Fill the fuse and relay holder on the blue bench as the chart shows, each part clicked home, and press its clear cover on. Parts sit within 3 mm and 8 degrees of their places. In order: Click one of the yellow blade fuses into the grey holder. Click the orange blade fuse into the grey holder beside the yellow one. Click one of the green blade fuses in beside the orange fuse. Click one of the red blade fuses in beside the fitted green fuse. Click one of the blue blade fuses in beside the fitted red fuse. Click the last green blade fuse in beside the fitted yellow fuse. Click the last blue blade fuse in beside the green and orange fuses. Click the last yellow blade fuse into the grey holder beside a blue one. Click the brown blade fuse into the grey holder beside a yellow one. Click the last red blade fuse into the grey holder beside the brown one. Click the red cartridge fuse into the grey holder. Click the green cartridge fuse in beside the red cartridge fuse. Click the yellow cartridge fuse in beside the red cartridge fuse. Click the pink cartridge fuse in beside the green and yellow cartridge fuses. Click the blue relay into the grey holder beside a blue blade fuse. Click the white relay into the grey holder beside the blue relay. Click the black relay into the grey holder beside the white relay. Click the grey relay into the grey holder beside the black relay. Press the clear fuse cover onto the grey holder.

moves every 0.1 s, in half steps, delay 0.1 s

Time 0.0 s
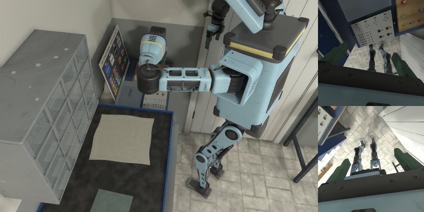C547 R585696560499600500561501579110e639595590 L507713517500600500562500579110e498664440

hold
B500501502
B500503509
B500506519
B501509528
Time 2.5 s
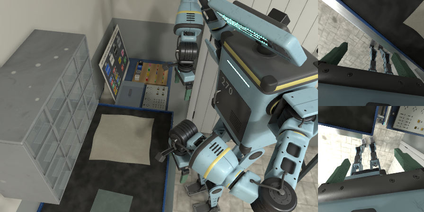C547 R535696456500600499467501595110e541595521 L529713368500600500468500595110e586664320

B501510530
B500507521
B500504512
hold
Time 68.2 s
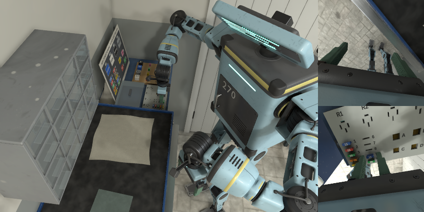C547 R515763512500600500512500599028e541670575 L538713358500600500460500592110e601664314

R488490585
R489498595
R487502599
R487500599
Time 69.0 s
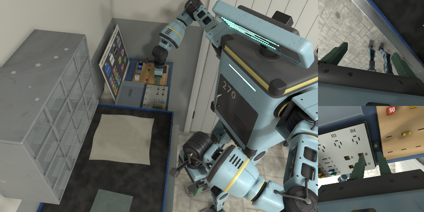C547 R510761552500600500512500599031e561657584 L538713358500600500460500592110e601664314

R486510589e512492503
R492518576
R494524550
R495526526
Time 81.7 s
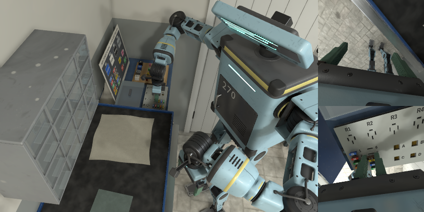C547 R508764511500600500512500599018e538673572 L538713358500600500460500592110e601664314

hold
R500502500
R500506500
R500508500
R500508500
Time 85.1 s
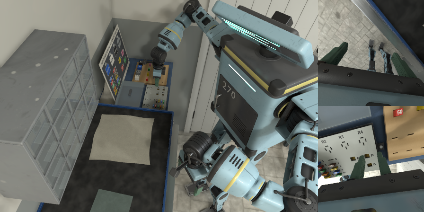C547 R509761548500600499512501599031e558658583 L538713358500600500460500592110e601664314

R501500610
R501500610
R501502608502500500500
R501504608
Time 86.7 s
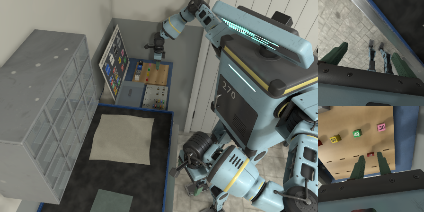C547 R510769593500600500512500599031e561657584 L538713358500600500460500592110e601664314

R500516500
R500512500
R500506500
R500502500
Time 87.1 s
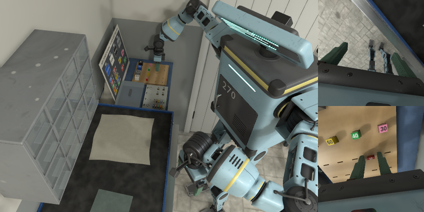C547 R510771593500600500512500599031e560659584 L538713358500600500460500592110e601664314

hold
R500500500500500500469
hold
hold
hold
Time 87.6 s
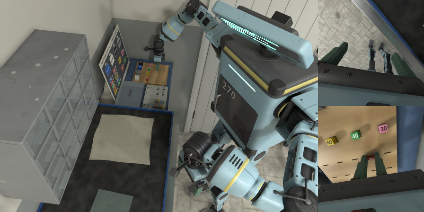C547 R510771593500600500512500599018e560659584 L538713358500600500460500592110e601664314

R500496500
R500478498
R500460490
R498454464e528480507
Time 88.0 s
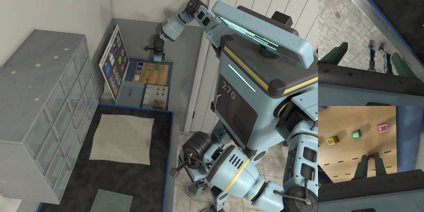C547 R510768592500600500512500599018e562656584 L537713358500600500460500592110e601664314

R497458432e522484505
R494472408e508492502
R493488398e492502498
R493496392
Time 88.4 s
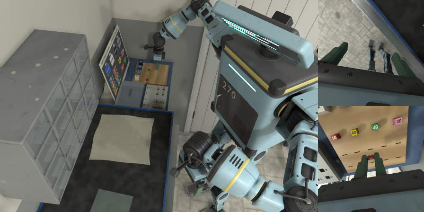C547 R509761577500600501512499599018e565654585 L538713358500600500460500592110e601664314

R495500388
R495500392
R495500392
R495500390
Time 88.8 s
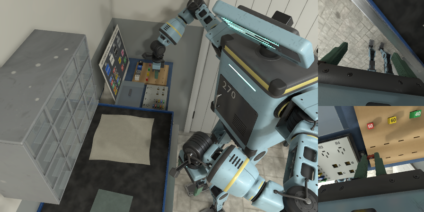C547 R507761553500600501512499599018e558658583 L538713358500600500460500592110e601664314

R495500392
R493500390
R493500394498500500500
R495502398
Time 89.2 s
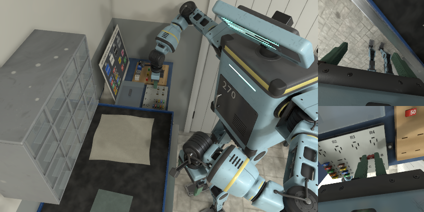C547 R506761530500600500512500599018e546666578 L538713358500600500460500592110e601664314

R496506410
R497512430
R498514456
R499510480
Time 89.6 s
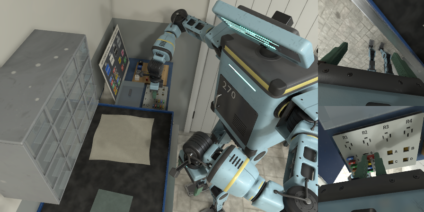C547 R505762512500600500512500599018e537673572 L538713358500600500460500592110e601664314

hold
hold
hold
R498504502
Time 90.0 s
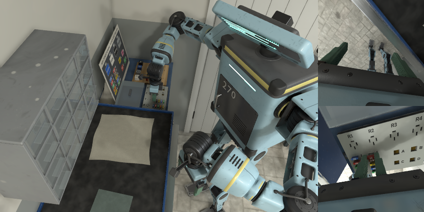C547 R505763511500600500512500599018e537673571 L538713358500600500460500592110e601664314

R498508502
R498508500
R498508500
R500508500
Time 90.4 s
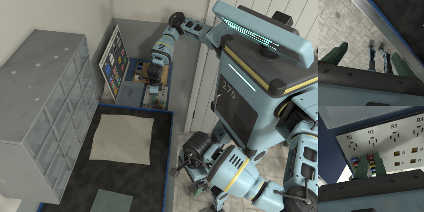C547 R504765511500600500512500599018e537674571 L538713358500600500460500592110e601664314

R500512500
R500518500
R500522500
R500528500
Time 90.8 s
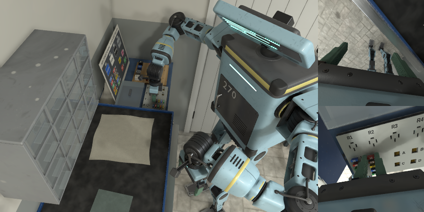C547 R504765511500600500512500599018e536674571 L538713358500600500460500592110e601664314

R502530500
R504528500
R504522500
R504514500
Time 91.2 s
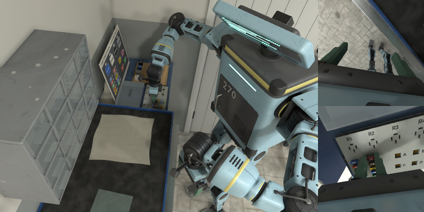C547 R504766511499600500512500599018e536674571 L538713358500600500460500592110e601664314

R504506500
hold
hold
hold
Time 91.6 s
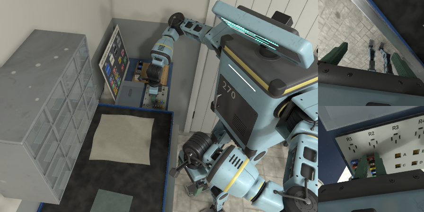C547 R504766511499600500512500599018e536674571 L538713358500600500460500592110e601664314

hold
R504498500
R504492500
R502490500
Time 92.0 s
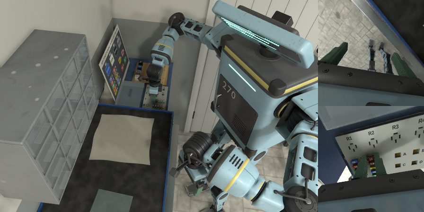C547 R504765511500600500512500599018e536674571 L538713358500600500460500592110e601664314

R502490500
hold
hold
hold
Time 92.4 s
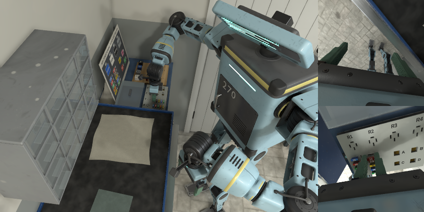C547 R504764511500600500512500599018e537673571 L538713358500600500460500592110e601664314

R500502500502500510500
R500502500503500522500
R502502500503500526500
R500500498501500526500
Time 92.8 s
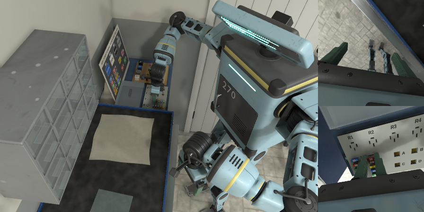C547 R504764511487599502512500599018e538673572 L538713358500600500460500592110e601664314

R500500498501500516500
hold
hold
R500504500
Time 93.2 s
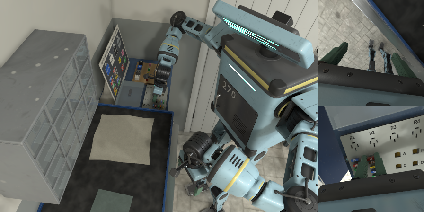C547 R504764511480598502512500599018e539673573 L538713358500600500460500592110e601664314

R500508502
R500510502
R500510500
R500510498
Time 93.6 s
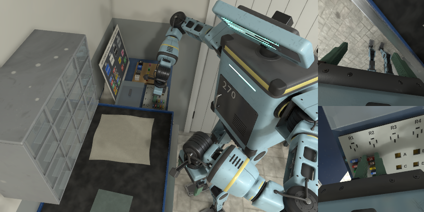C547 R504766511481598502512500599018e539674573 L538713358500600500460500592110e601664314

R500512500e492500494
R500516500
R500520502
hold
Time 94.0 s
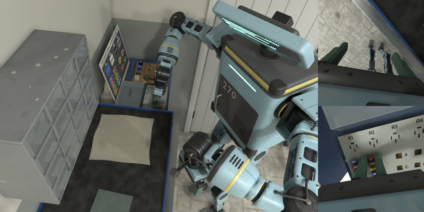C547 R504767511480598502512500599018e538674572 L538713358500600500460500592110e601664314

hold
R500506500
R500500500
hold
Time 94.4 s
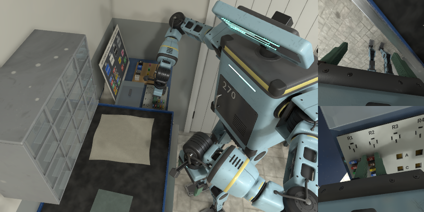C547 R504768511480598502512500599018e537674572 L538713358500600500460500592110e601664314

R500498500
hold
hold
R500498500500500500510
hold
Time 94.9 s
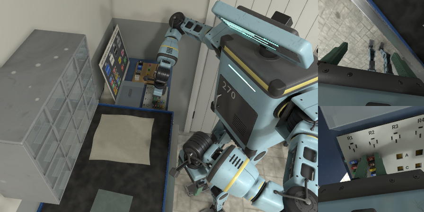C547 R504768511481598502512500599021e537674572 L538713358500600500460500592110e601664314

hold
hold
R500492502
R498478504
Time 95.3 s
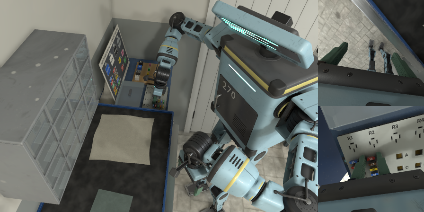C547 R504767511481598502512500599028e538674572 L538713358500600500460500592110e601664314

R493472522
R488478551500500496500
R484488577500500490497
R478496593499500488500
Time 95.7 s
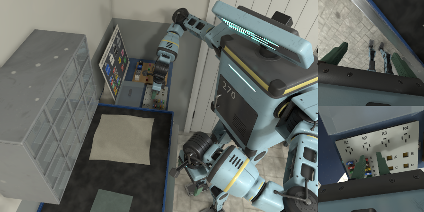C547 R502762521484599502512500599025e544668577 L538713358500600500460500592110e601664314

R477500599499500486500
R479502599499500486500
R477502599499500488500
R477502599499500488500
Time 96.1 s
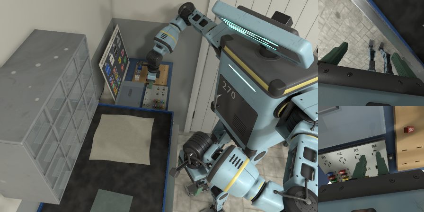C547 R497762542494600501512500599025e550663580 L538713358500600500460500592110e601664314

R479502595499500488500
R480506589500500492500
R483510571500498496500
R488516549
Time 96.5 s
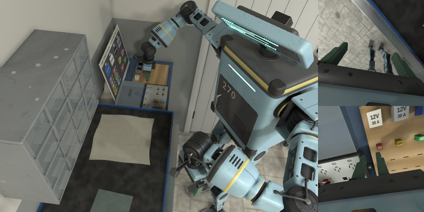C547 R493763561500600500512500599025e552662581 L538713358500600500460500592110e601664314

R493514524
R496508508
R500504502
hold
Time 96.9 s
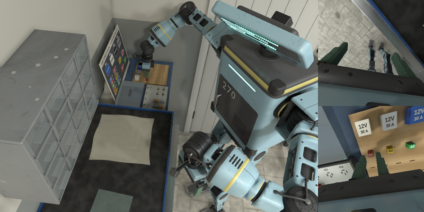C547 R492765564500600500511500599025e551663580 L538713358500600500460500592110e601664314

hold
hold
R500512500
R500524500500502500500
R500526498
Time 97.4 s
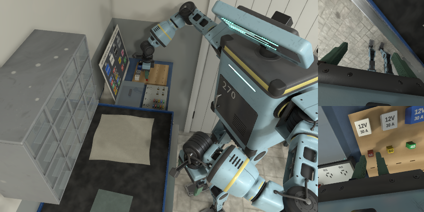C547 R492767564500600500511500599025e550664580 L538713358500600500460500592110e601664314

R498520500
R498512500
R500506500
hold
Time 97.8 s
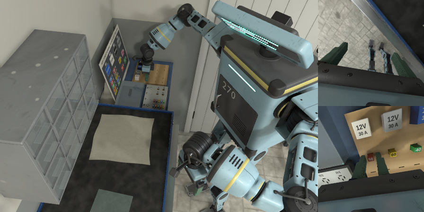C547 R492771564500600500512500599025e548665579 L538713358500600500460500592110e601664314

hold
R500500500500500500475
hold
hold
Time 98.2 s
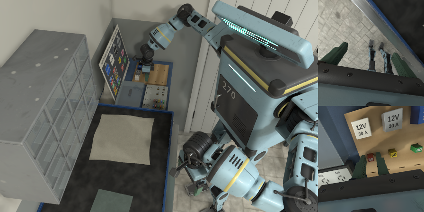C547 R492771564500600500512500599014e548665579 L538713358500600500460500592110e601664314

hold
hold
hold
R502480498
R506460492
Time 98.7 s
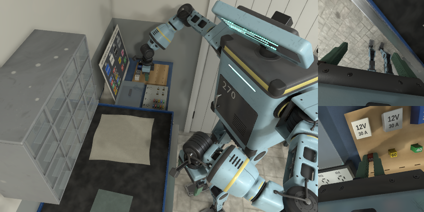C547 R492769564500600500512500599013e549664579 L537713358500600500460500592110e601664314

R519452471
R537458446
R550472425e522488509
R558488417e514500505
